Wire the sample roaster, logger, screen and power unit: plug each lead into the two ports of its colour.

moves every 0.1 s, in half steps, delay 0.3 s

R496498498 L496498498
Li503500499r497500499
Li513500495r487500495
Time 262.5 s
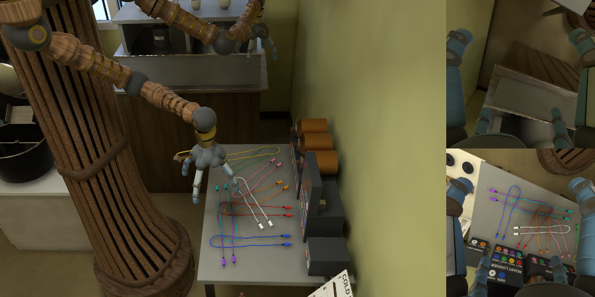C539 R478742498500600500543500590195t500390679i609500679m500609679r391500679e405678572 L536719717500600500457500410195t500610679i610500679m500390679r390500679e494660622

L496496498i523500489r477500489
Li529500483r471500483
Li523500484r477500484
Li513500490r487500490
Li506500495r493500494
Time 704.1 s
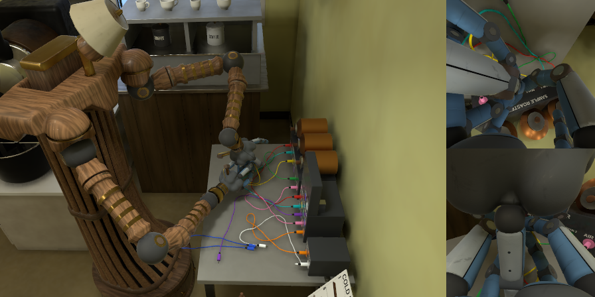C539 R519795577567491574557570457012t500486680i517500681m500517679r484500680e428763439 L524796583539584539430500571005t500512662i621500675m496487662r384500677e503698652

Rt500518490i474501484m500478485r526500485 L495496496t500479480i502500499m503532467r498500500
Lt500489489i511500493m503520482r488500494
Rr525500485 Lt500503498i514500491m503501496r479500488
Rt500515491 Lt500509501i520500485m503492501r478500486
Lt500510501i517500487m504490501r484500489
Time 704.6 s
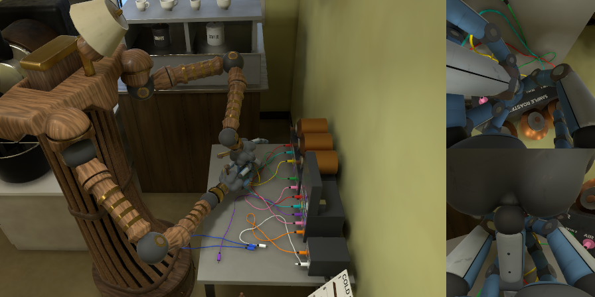C539 R519795577567491574557570457008t500488679i514499679m500515679r485500679e428763439 L524796583539584538430500571005t500512662i622500675m496487662r383500676e503698652

Lt500509502i511500491m504490502r488500491
Rt500511494i482503490m499484491r518499490 Lt500503501m504493502
Rt500512493i481503489m499482490r520499489 Lt500499500
Rt500513492i479503487m499480488r522499487 Lt500498500i505500495
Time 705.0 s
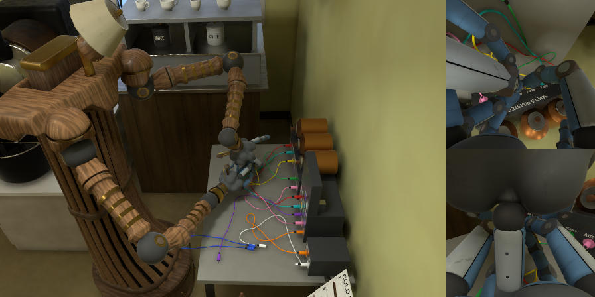C539 R520796577567491574557570457008t500488679i514497679m501516679r486501679e428763439 L524795583539584539430500571021t500521662i642500661m499480662r359500662e503698652

Rt500515491i477503485m499478486r524499485 Li506500494
L498496499499500502500m500501500
L501494503493500506500i505500496
L505490509486500512500m499503500
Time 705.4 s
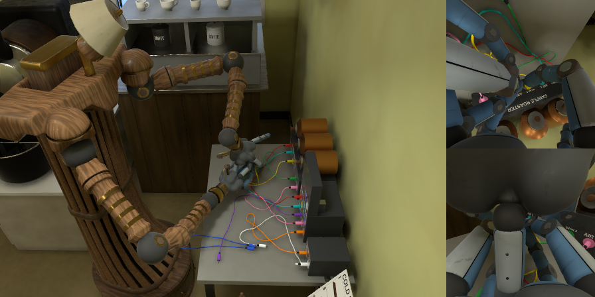C539 R519796577567492574557570457008t500488679i514497679m501516679r486501679e428763439 L524795583539584539430500571026t500522663i642500661m502476663r354500658e503698652

L513482516479500519500
L517478521474500526500i507500494
Rt500513492i479503487m498481488r521498487 L518476523471500527500i507500494m499501499e462508588
Rt500510494i483503490m498484491r517498490 L517480521473500523500e464508574
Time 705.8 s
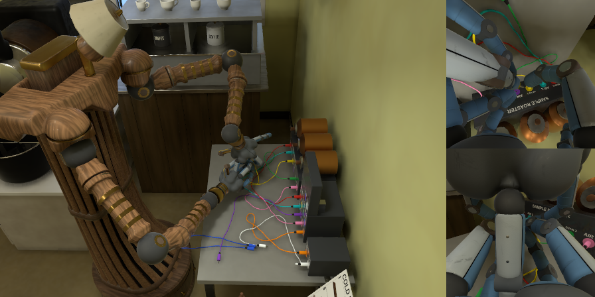C539 R519795577567492574557570456008t500488679i514497679m502516679r486502679e428763438 L525794584534588534430500571025t500521663i643500660m501477663r354500658e501698657

Re506496502 L512486514482500516500i501500499e475512548
L507486509490500509500i498500502
Rt500511494 L509480510i497500502
L513464514i498500502
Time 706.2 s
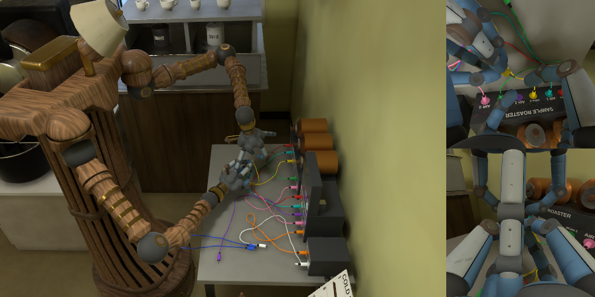C539 R520796578567492574557570457009t500488679i514497679m502516679r486502679e428764439 L529790588518597515429502571023t500521663i650500654m500479663r354500658e493698674

L517436521
R499496493500502500500 L518416523502504501500i503500498e486454512
R503496482499506502500 L512404518502510501500i501500499e484446511
R510494463500514504500 L495416507499524502500e484458513
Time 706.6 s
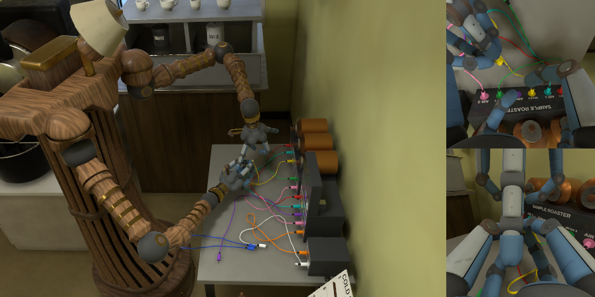C539 R520796577567491574557570457009t500488679i514497679m502516679r486502679e429763439 L532784591515598512430502571023t500521663i644500659m500479663r354500658e490698680

R518492438498524506500 L473448497499546502500e482482521
R526492420497530507500 L459482493498560504500e483504523
R531492413496534509500t500512493i482503489m498483490r519498489 L456508490498566504500i502500498e487522525
R533490409495536511500 L458524491500566504500e491528520
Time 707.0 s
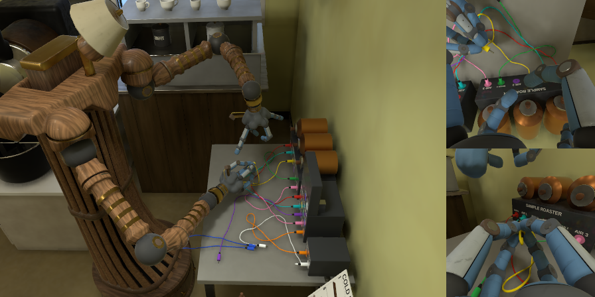C539 R522795571572493569552571452009t500488679i514497679m502516679r486502679e427763437 L533766594516598510440502580023t500521663i645500659m500479663r354500658e486687684

R533490408496538509500t500513492i480503488m498481489r521498488 L462528492500566504500e493530517
R533490408496538509500t500514491i478503486m498479487r523498486 L465526491500566504500e494530515
R533490408496538509500t500515490i477503485m498478486r524498485 L465524489500566504500e495526511
R535492408496538509500t500515491 L467524490500566504500
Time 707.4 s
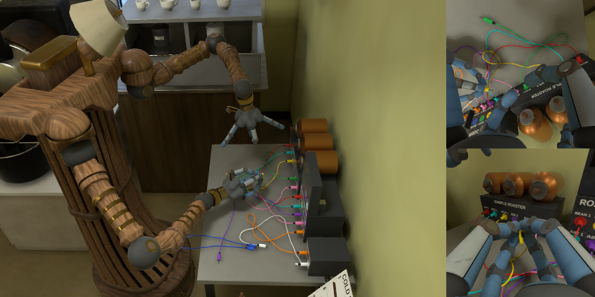C539 R530794552587501548533572439009t500488679i514497679m502516679r486502679e423759431 L524769592516599501486501599023t500521663i644500659m500479663r354500658e482689690

R541498411496538509500 L468522493502566505500
R550508424496536509500 L471520492503562503500
R559526445496536509500 L473518493501554503500e503516499
R553534468497530507500 L478514495501544503500e503510499
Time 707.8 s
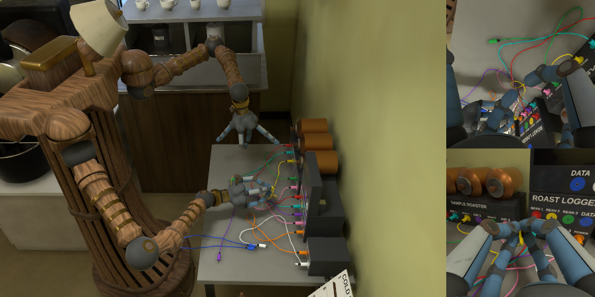C539 R538793531597509523510572431008t500488678i513496679m502516678r486502679e423755427 L517774590511599495536501593023t500521663i644500659m500479663r354500658e480695693

R538528488498522506500 L486508498502530501500e504506495
R521516496499514502500 L490504498500518500500
L493500497
R498500499t500511494i483504490m498484491r518498490
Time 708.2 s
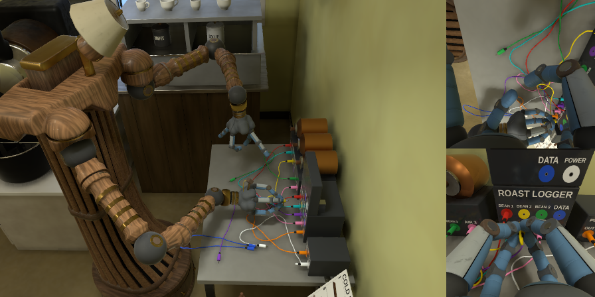C539 R550799520599515500489570429008t500488678i513496679m502516678r486502679e428756433 L512778589507600493569501573023t500521663i644500659m500479663r354500658e480699694

Rr517498490
hold
R500498500
R508496501501502503500
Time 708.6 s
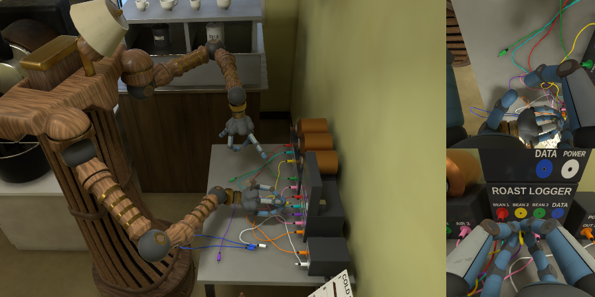C539 R552800519599516496486570430008t500488679i514497679m502516679r486501679e431758437 L512779588506599492572501569023t500521663i644500659m500479663r354500658e480699694

R517494501501506503500
R530492500500510504500
R539494500502512505500
R535498500500508504500t500512493i481503489m498482490r520498489
R522506499499504502500i482503489m498483490r519498489
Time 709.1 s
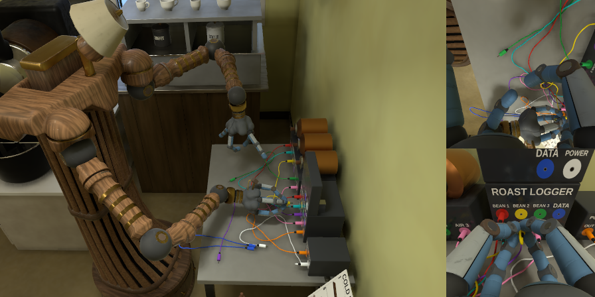C539 R554800520598517494484570430008t500488679i514497679m502516679r486502679e432758439 L512779588506599492572501569023t500521663i644500659m500479663r354500658e480699694

R515508496t500511494i483503490m498484491r518498490
R510508498
R507506499
R505506498t500511493i482503489m498483490r519498489
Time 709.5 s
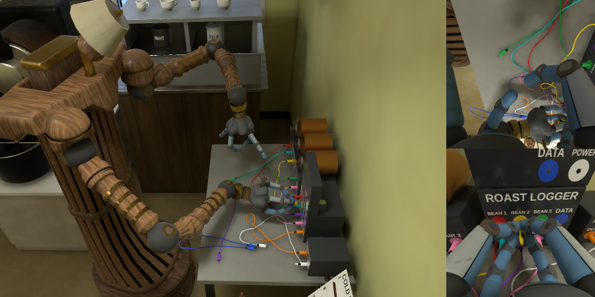C539 R562801520597520488477569431008t500488679i514497679m502516679r486501679e437757445 L512779588506599492572501569023t500521663i644500659m500479663r354500658e480699694

R505504498i483503490m498484491r518498490
R505504498i482503489m498483490r519498489
R507504499t500513493i480503488m498481489r521499488
R508504497t500514492i478503487m498479488r523499486
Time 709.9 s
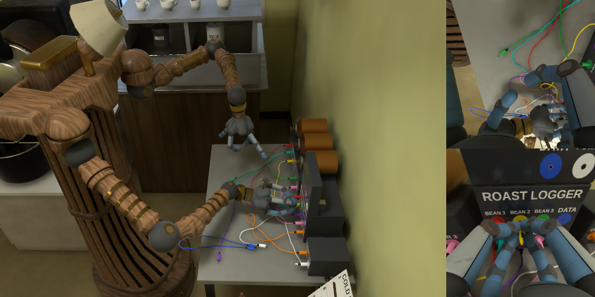C539 R564802520597520488477569431008t500488679i513497679m502516679r486502679e438758446 L512779588506599492572501569023t500521663i644500659m500479663r354500658e480699694

R505504498t500515491i477503486m498478487r524499485
hold
Rr524498485
hold
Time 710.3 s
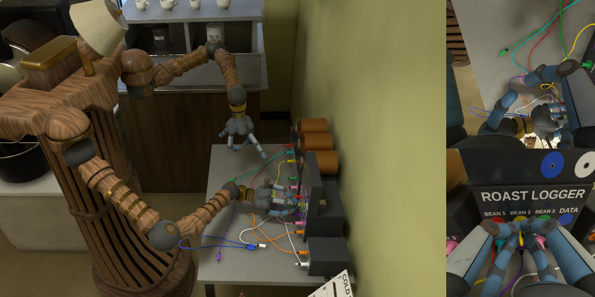C539 R565803519597519488478569431008t500488678i513497679m502516679r486502679e439758447 L512779588506599492572501569023t500521663i644500659m500479663r354500658e480699694

Rt500517490i474503484m498475484r527498483
R503502499t500528480i460503468m498460469r541498467
R505502498t500537469i448503449m498449451r553498448
R507504499t500537469m498448451
R509504500r552498448
R512504498
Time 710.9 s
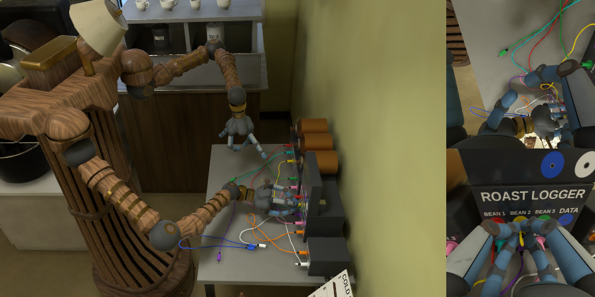C539 R566803519597519488478569431007t500489678i513497678m502516679r487502679e439758447 L512779588506599492572501569023t500521663i644500659m500479663r354500658e480700694

R516504498
R520506498
R519506497
R521504496
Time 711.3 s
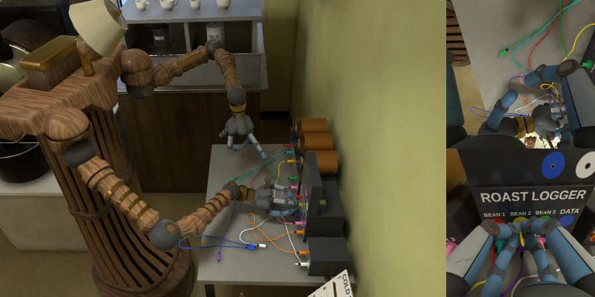C539 R567803519597519488478569431006t500490677i512497678m503516678r488503678e439758448 L511779588506599492572501569023t500521663i644500659m500479663r354500658e480700694

R524506495
hold
hold
R515504496
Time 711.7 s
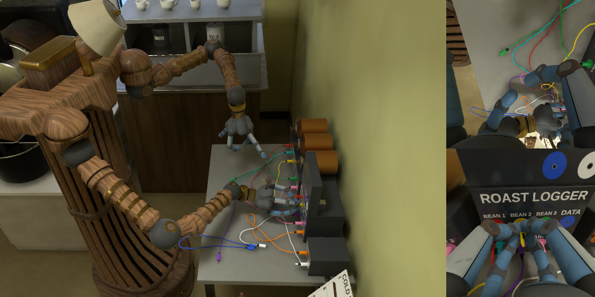C539 R567803519597519487478569432006t500490677i512497678m503516678r488503678e440758449 L511778588506599492572501569023t500521663i644500659m500479663r354500658e480700694

R503502497
R499502497
R498502499
R498502499
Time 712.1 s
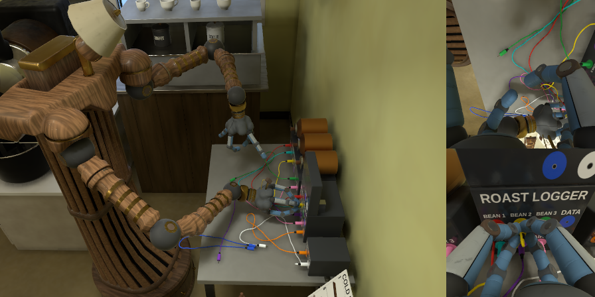C539 R567803519597519487478569432006t500490677i512497678m503516678r488503678e440758449 L511779588506599492572501569023t500521663i644500659m500479663r354500658e480700694

hold
hold
hold
R500502500 L491474496502508501500
